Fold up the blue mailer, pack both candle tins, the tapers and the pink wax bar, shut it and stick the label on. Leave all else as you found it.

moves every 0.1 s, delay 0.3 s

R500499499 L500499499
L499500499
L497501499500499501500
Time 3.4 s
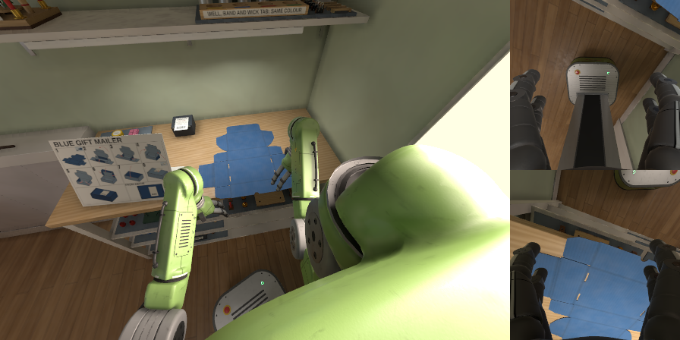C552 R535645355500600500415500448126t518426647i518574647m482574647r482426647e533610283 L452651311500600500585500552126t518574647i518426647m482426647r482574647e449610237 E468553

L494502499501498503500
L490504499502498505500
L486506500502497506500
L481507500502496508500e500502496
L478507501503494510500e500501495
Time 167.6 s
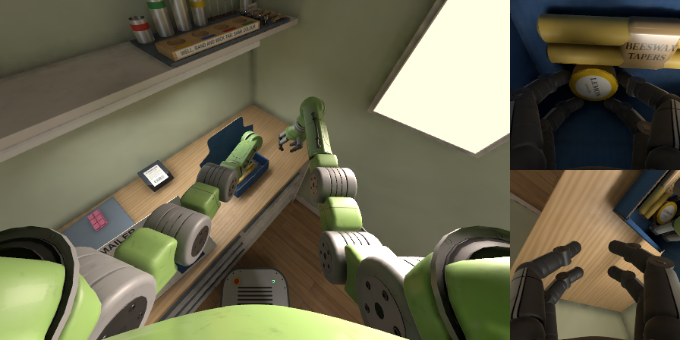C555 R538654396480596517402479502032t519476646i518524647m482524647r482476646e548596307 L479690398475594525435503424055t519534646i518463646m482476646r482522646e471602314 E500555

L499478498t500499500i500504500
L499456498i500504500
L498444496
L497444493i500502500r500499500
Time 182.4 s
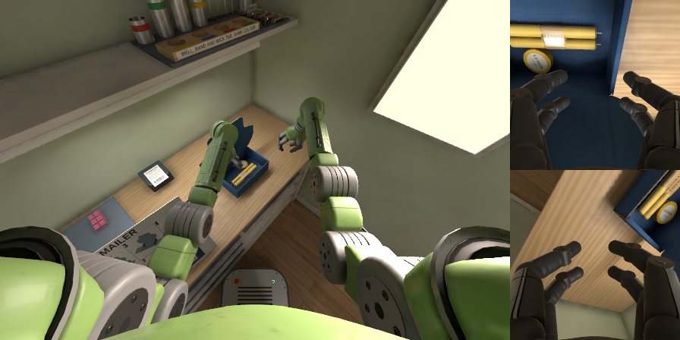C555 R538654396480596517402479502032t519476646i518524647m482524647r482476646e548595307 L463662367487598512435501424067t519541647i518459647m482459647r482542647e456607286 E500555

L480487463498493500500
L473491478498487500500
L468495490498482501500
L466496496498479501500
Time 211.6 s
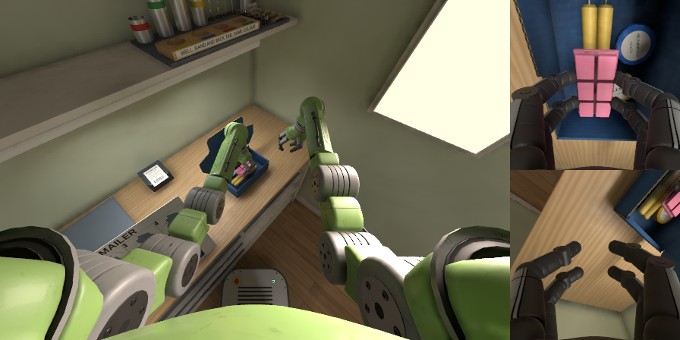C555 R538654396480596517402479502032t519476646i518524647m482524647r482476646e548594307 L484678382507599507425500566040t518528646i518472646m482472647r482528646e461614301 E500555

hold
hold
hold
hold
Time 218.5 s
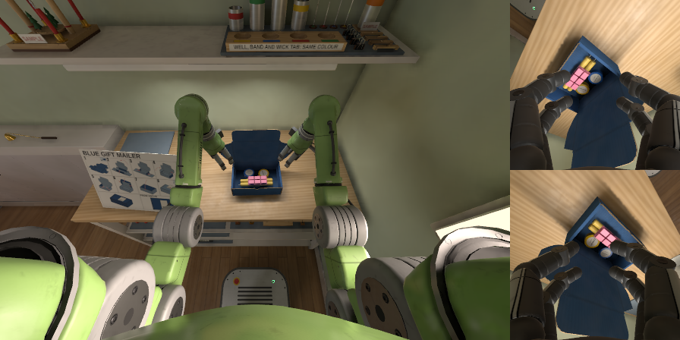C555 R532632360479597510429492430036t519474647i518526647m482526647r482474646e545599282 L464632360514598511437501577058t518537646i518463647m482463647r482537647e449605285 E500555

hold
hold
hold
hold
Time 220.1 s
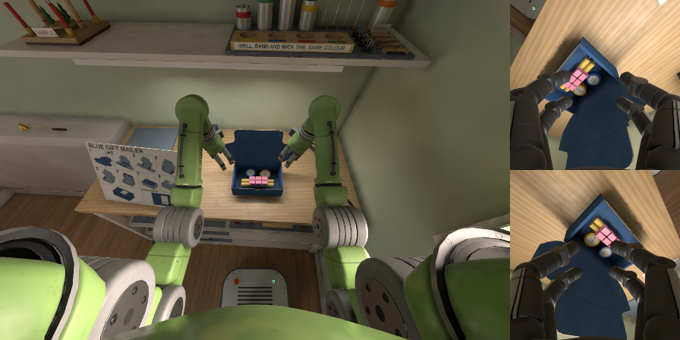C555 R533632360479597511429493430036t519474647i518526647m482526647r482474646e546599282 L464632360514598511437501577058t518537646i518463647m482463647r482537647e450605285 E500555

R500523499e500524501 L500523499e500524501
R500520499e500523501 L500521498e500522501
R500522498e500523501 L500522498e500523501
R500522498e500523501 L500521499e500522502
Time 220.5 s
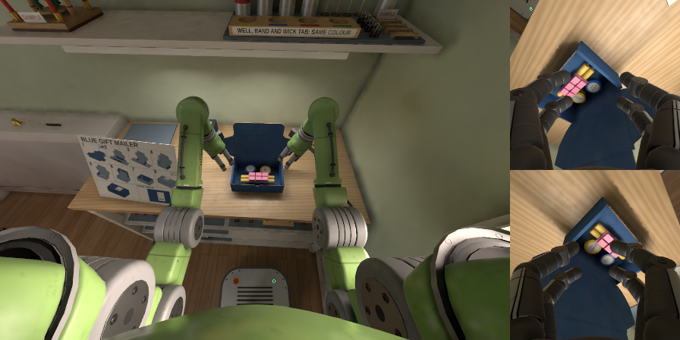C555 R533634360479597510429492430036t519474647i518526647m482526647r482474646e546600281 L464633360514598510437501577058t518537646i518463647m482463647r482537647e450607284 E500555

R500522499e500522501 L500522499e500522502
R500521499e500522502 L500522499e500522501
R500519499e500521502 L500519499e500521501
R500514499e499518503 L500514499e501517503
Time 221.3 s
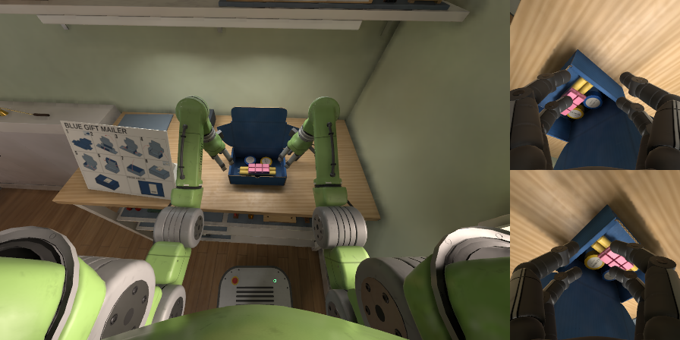C555 R533633360479597511429493430036t519474647i518526647m482526647r482474646e546600282 L464633360514598511437501577058t518537646i518463647m482463647r482537647e450606285 E500555

hold
R514495510503495505500t500499500i500501500m500501500r500499500 L496486510501506497500t500498500i500502500m500502500r500498500
R529490522506490510500 L492471522502512493500t500493500i500507500m500508500r500493500
R538488528507487513500 L491463529502516491500t500499500i500502500m500503500r500498500
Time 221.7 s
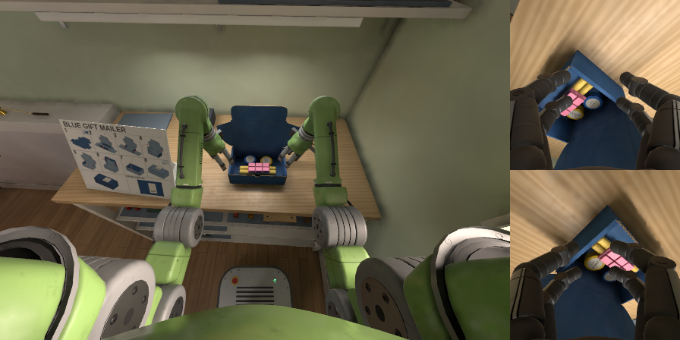C555 R533633360479597511429493430036t519474647i518526647m482526647r482474646e546600282 L464632360514598511437501577058t518537646i518463647m482463647r482537647e450606285 E500555

R539489529507487513500 L491464529502516491500t500495499i500508498m500508498r500492498
R538488528507487513500 L491464528502515491500t500496500i500504500m500504500r500496500
R536487526508487513500 L490465527503515491500i500505500m500505500r500495500
R527487522508487513500 L490473524503515490500t500496501i500503501r500497501
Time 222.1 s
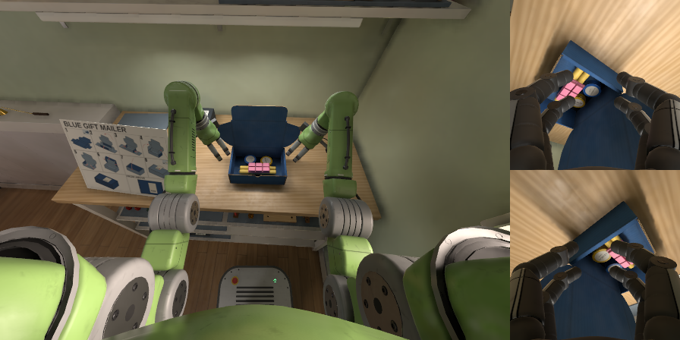C555 R542630368467594513439490422038t519473647i518527647m482527647r482473646e552598288 L462623367523597509448504585050t518533647i518467647m482467647r482533647e448598293 E500555

R516488518508487512500e523490525 L490483521504514490500t500497499i500505499m500505499r500495499
R505489514508486512500 L490494518504513489500t500492498i500512497m500512497r500488497
R499489512507486512500 L490501516504512488500t500499500i500501500m500501500r500499500
R496488511507486512500 L490504516504512488500m500497501r500503501
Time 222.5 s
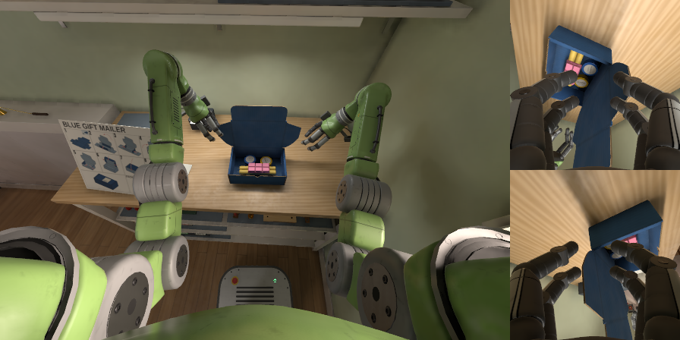C555 R555625378448584514457488411038t519473647i518527647m482527647r482473646e564592299 L459610378537593505469507595042t518529647i518471647m482472647r482528646e442584305 E500555

R495489510507486511500 L491506516505512488500i500494502
R495489510507486511500 L491505516505512488500r500503501
R496490510506487511500 L492504514504511489500
R498493506504492507500 L494502508503507493500
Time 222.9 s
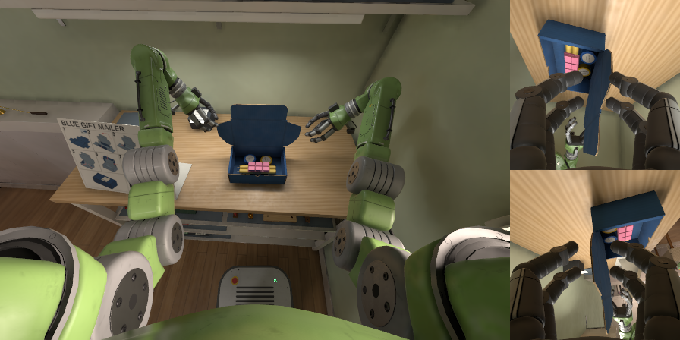C555 R556619384432572509478491403038t519473647i518527647m482527647r482473646e571586307 L455608386552585500488507599034t518525646i518476646m482476646r482524646e435581314 E500555

hold
R499499497501500500500
hold
hold
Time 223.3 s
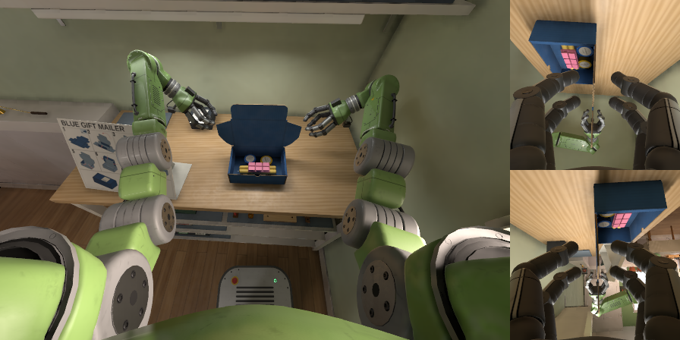C555 R554615388421562501496497400038t519473647i518527647m482527647r482473646e575579315 L453610392564577496504502600038t518526647i518473647m482473647r482527647e430578321 E500555

hold
L500501499
R498500499
hold
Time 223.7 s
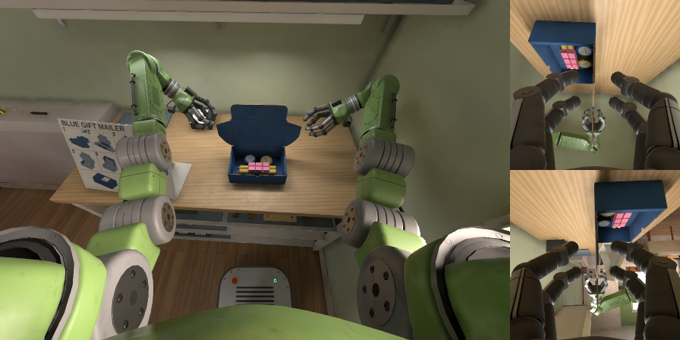C555 R554615388421562502496498400038t519473647i518527647m482527647r482473646e574579315 L453610392564577496504502600038t518526647i518473647m482473647r482527647e430579321 E500555

hold
L500499497
hold
R496502498t500505500i500495500m500495500r500505500 L504504497t500495500i500505500m500505500r500495500
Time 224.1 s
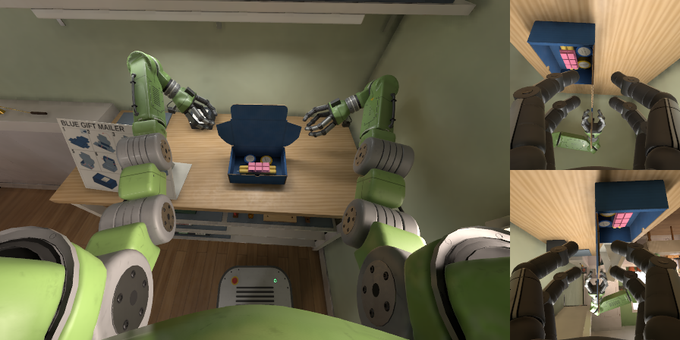C555 R554615388421562502496498400038t519473647i518527647m482527647r482473646e574579315 L453610392564577496504502600038t518526647i518473647m482473647r482527647e430579321 E500555

R488508497 L510510497
R482513496t500505500i500495500m500495500 L515516496t500495500i500505500m500505500r500495500e508514498
R480515496501500500500t500501500i500498500m500498500r500501500 L516518495501500499500t500499499i500503499r500497499e509515496
R480514497t500506498i500490497m500491497r500509497 L516518495t500495499i500508498m500508498r500492498
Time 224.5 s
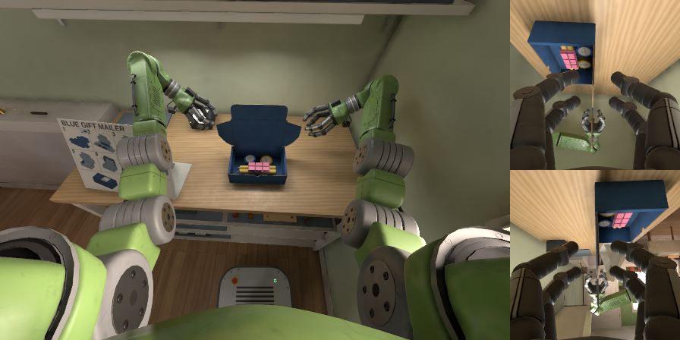C555 R553616388421562502496498400037t519474647i518526647m482527647r482474646e574580315 L453610392564577496504502600036t518526647i518474647m482474647r482526647e430580321 E500555

R480514496t500502500i500498500m500498500r500502500 L516518495t500499500i500502500m500502500r500498500
R484510497t500504499i500494499m500494499r500506499 L513514496t500495499i500507498m500507498r500493498
Rt500508497i500489496m500488496r500511496 Lt500501501i500498501m500498501r500502501
Rt500499501i500502501m500502501r500498501
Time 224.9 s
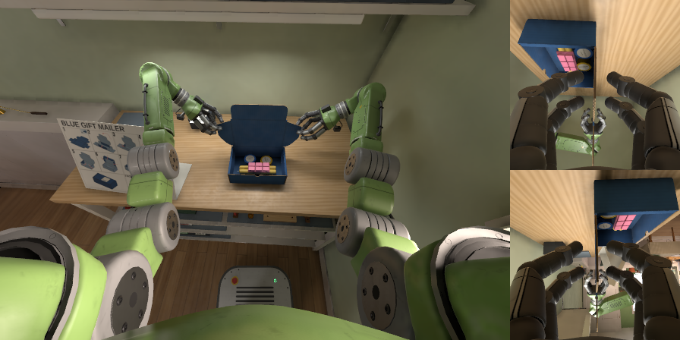C555 R546622388421562502496499400026t519479646i518521646m482521646r482479646e570587313 L459618391565576497504501600025t518521646i518479646m482479646r482521646e433586319 E500555

R500499498
hold
L500499498
Rm500501500
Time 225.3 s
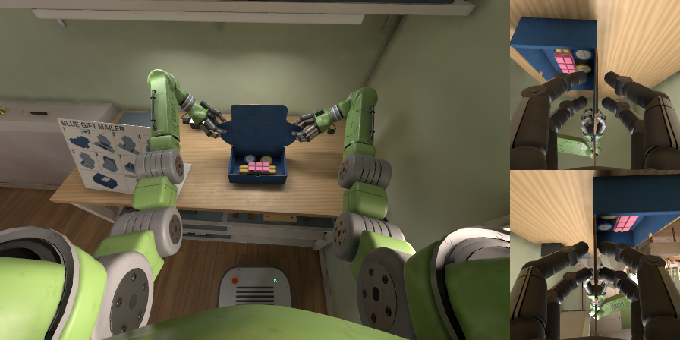C555 R542624388421562502496499400010t519486644i518512644m482512644r482488644e568590312 L463622391565576497504501600021t518519646i518482646m482482646r482518646e435590318 E500555

hold
R501498498 L500498498
hold
hold
hold
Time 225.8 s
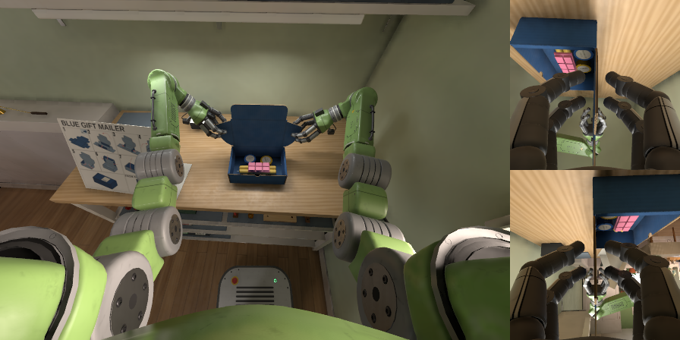C555 R542624387421562502496499400023t519480647i518519647m482520646r482480647e568590312 L463622391565576497504501600024t518520647i518480647m482480647r482520647e435590318 E500555

R499499499t500503500i500497500m500498500r500503500 Lt500497500i500503500m500503500r500497500
Rt500506500i500495500m500495500r500505500 Lt500495500i500505500m500505500r500495500
Ri500495500 Lt500495500
Rt500506500i500495500m500495500r500505500 Lt500495500i500505500m500505500r500495500
Rt500505500i500495500m500495500r500505500 Lt500495500i500505500m500505500r500495500
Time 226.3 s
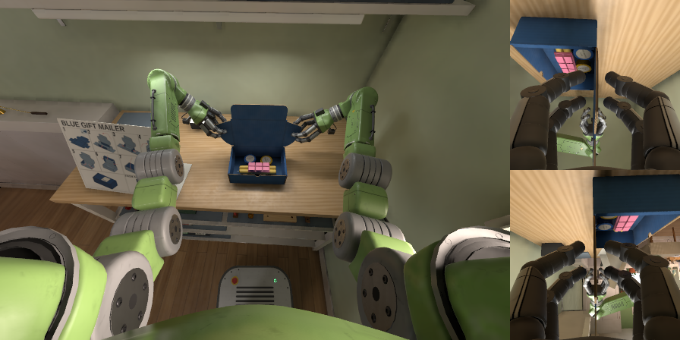C555 R542624388421562502496499400021t519482647i518518647m482519646r482481647e568590312 L463621391565576497504501600021t518518647i518481647m482481647r482519647e435590318 E500555

Rt500505500i500495500m500495500r500505500 Lt500495500i500505500m500505500r500495500
Rt500505500i500494500m500495500r500505500 Lt500495500i500505500m500505500r500495500
Rt500505500i500494500m500495500r500505500 Lt500495500i500505500m500505500r500495500
Rt500505500i500494500m500495500r500505500 Lt500495500i500505500m500505500r500495500
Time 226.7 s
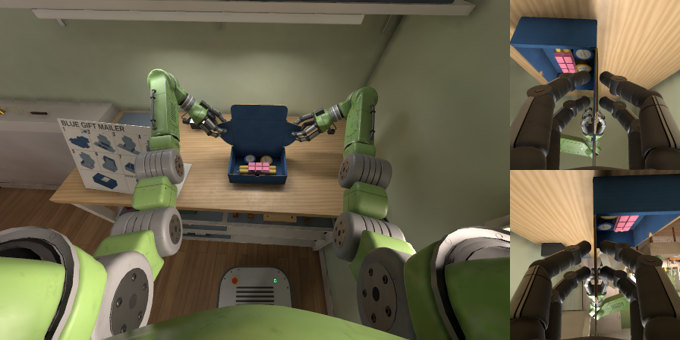C555 R542624388421562502496499400008t519489647i518513647m482513647r482487647e568590312 L463621391565576497504501600009t518512647i518487647m482487647r482513647e435590318 E500555

Rt500501500i500499500m500495500r500505500 Lt501500500i500505500m500505500r500495500
Rt500504498i500494497m500496498r500503498 Lt501497498i500505498m500505498r500496498
Rt500508496i500488494m500490495r500509495 Lt500492496i500511495m500510495r500490495
Rt500513494i500482491m500485492r500515492 Lt500487493i500516491m500515491r500484491
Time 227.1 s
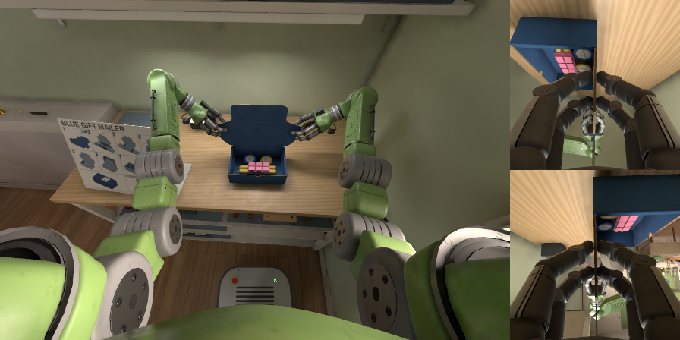C555 R542624388421562502496499400000t519493648i518509648m482509647r482492647e568590312 L463621391565576497504501600000t518508647i518491647m482492647r482508647e435590318 E500555

Rt500513493i500482491m500484492r500516492 Lm500515492
R500499497500502500500r500515493 L500499498500498500500t500488494
R499500494500510500500t500512494 L500499494500490500500t500489495
R498500490500519500500 L500499490500481500500
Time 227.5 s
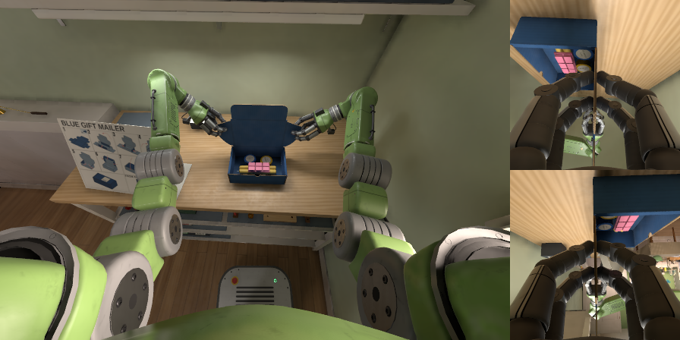C555 R542624388421562502496499400000t519494647i518508647m482507646r482493646e568590312 L463621391565576497504501600000t518507646i518493646m482493646r482507646e435590318 E500555

R496500486500524500500 L501498486500476501500
R495500486499526501500 L502498486499475500500
R494500487500526501500 L504499487500475500500
R493501488500526501500 L505500488500475500500
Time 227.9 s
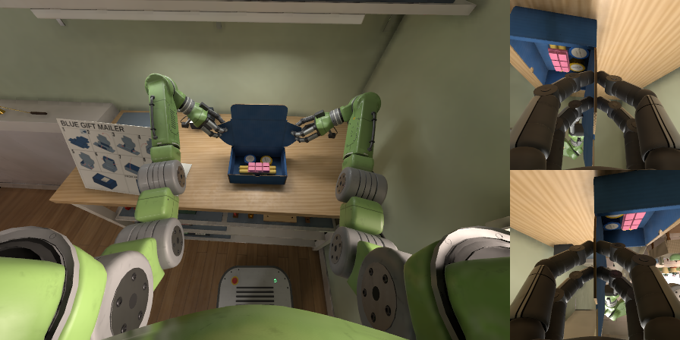C555 R542624386423562516479499402000t519494647i518507647m482507646r482494646e566596305 L463621389564577508486501599000t518507646i518493646m482493646r482507646e435595312 E500555

R491501488501525500500 L507500488501474499500
R491501488501525501500i500485493r500514493 L508500489501474499500
R490502489501526501500 L509499489501475499500
R488502490501526501500 L510500490501475499500
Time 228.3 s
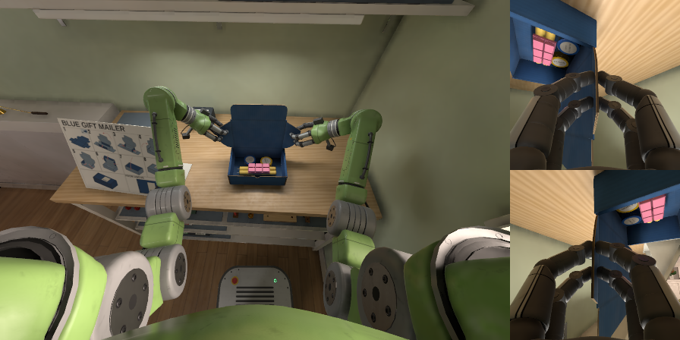C555 R540624382434562543445500416000t519493647i518507646m482507646r482494646e560610288 L464621385556577530452501588000t518507646i518494646m482493646r482507646e439608300 E500555

R487502491501526501500 L511500491501475499500
R487502492502525501500 L512501492502475499500i500513494
R487503493503525502500 L512501492503475499500
R487503493503525502500 L513502492503475499500
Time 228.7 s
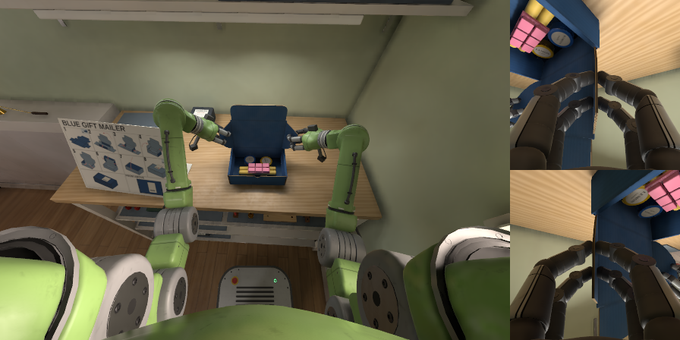C555 R537624379454561564419501441000t519493647i518507646m482507646r482493646e552618272 L466621382542576549424500565000t518507646i518494646m482493646r482507646e444616289 E500555

R487504493504525502500 L513502492504475498500
R486505493505525502500 L513502492505476498500
R486505493507525503500e497504488 L513504492507476497500e512514483
R487506493509524503500 L513505491508477497500
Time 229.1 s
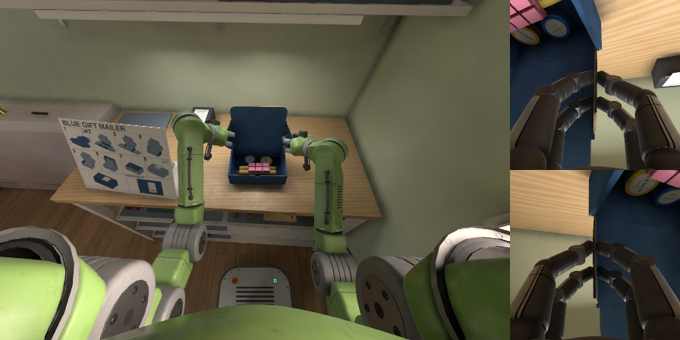C555 R533625377479558578404501473000t519493647i518507646m482507646r482494646e547622260 L470622379522574564406499534000t518507646i518493646m482493646r482507646e450622279 E500555

R489509491512520503500 L511507489512480497500
R491511490516515503500 L508510487515485497500
R495515487520508501500 L505515484520493498500
R499519486524501499500 L501519483523500499500
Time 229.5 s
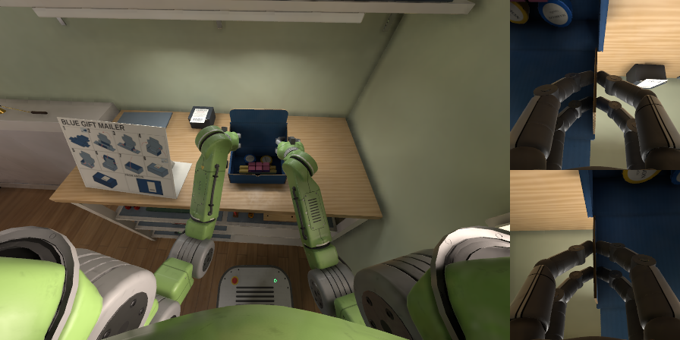C555 R529625374505549587400499507000t519493647i518507646m482507646r482494646e545624252 L474622376502567575400501501000t518507646i518493646m482493646r482507646e454626272 E500555

R501521486525496497500 L498521483525504501500
R501520488524494496500 L497521485524506503500
R500515492515495497500 L499515491516505503500
R498508497506497499500
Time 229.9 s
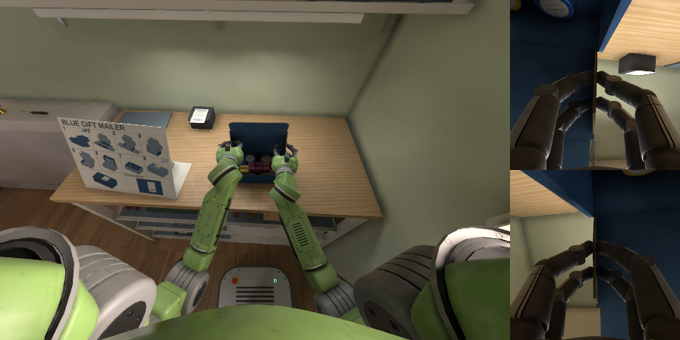C555 R528630370513523596401495515000t519493647i518507646m482507646r482494646e548630242 L474627370497543590400505494000t518507646i518493646m482493646r482507646e450635255 E500555

L501502500i501514493m501515493r501486493
hold
hold
Lt500491496i501511495m501511495r501489495
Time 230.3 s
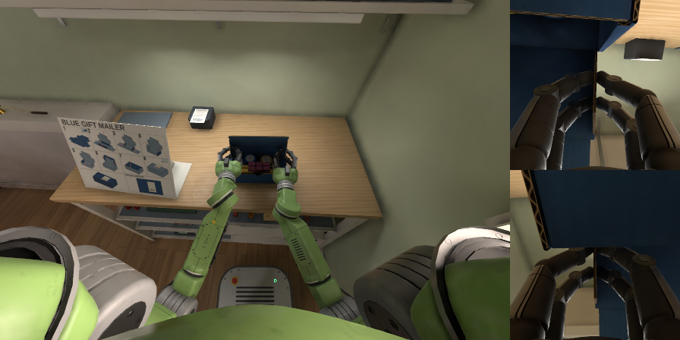C555 R528634367508505600400497509000t519493647i518507646m482507646r482493646e551635233 L474631368501526597400503500000t518507646i518493646m482493646r482507646e444638240 E500555

L501501499t500497499i500504499m500504499r500496499
R499501500 Lt500501500i500499500m500499500r500501500
L500500496t500501500i500499500m500499500
L500495481t500502499i500498499m500498499r500501499
L498491466t500502499i500498499m500497499r500501499
L490488466498497503500t500505499i500494500m500494500r500505499
L480490477495494507500t500511500i500489501m500488501r500512500
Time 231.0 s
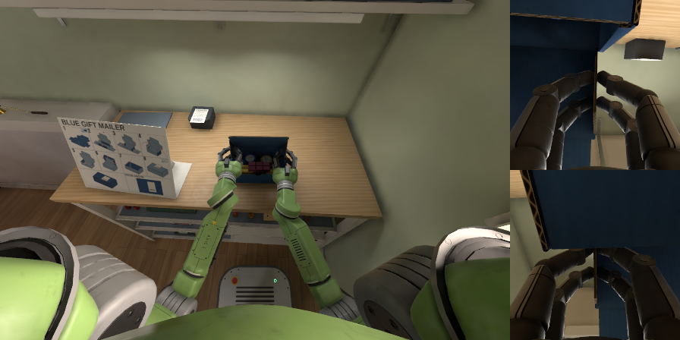C555 R528634367508505600400497509000t519494647i518507646m482507646r482493646e551635233 L474631367501526597400503500002t518509647i518492647m482492646r482510647e444638239 E500555

L469491491492492510500t500515500i500484501m500484501r500517500
L463493500490491512500t500517501i500481501m500482501r500519501
L467490507488494513500t500518500i500480500m500481500r500518500
L476486510486498512500t500515500i500484500m500484500r500514500
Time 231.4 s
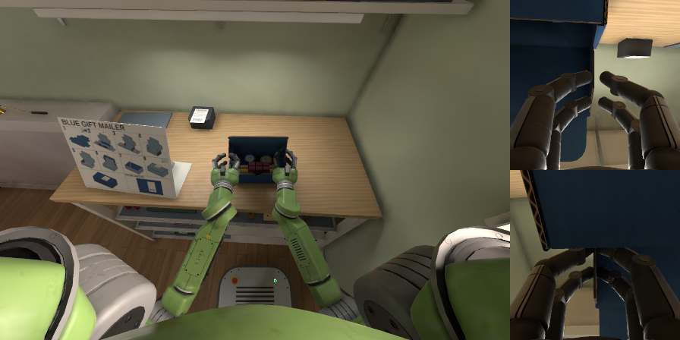C555 R528634367508505600400497509000t519493647i518507646m482507646r482493646e551635234 L470627355496529596400499496012t518515646i518487646m482487646r482514646e439636232 E500555

L485482513485502511500
L490480514484504511500t500504500
L493479515484506511500
L493478515484506510500
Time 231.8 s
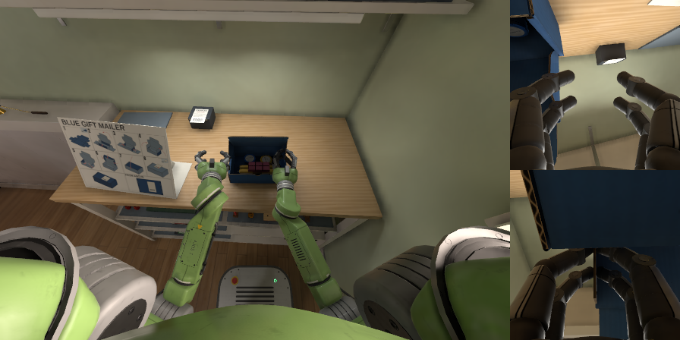C555 R528634367508505600400497509000t519493647i518507646m482507646r482493646e551635233 L457624357483542589402481490055t518536647i518465647m482466647r482535646e444634238 E500555

R500501500 L493479515484506510500i500499500
L493478515484506510500
L496479513484507509500
L499480511485509508500
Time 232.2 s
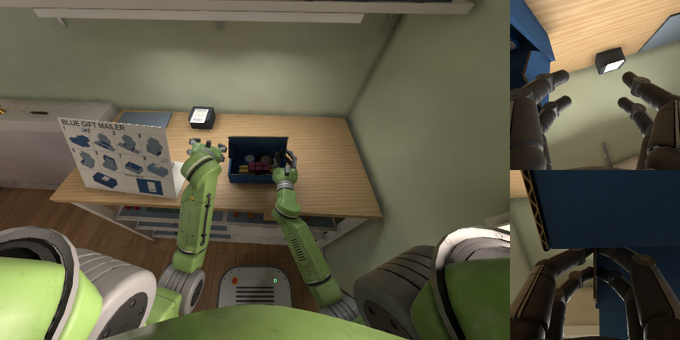C555 R528634367508505600400497509000t519493647i518507646m482507646r482493646e551635233 L453616363481558579406465504063t518540646i518461647m482461647r482539646e450629256 E500555

L502482509486511507500
L504482507486513506500
L506482506486514505500
L507483506487514504500
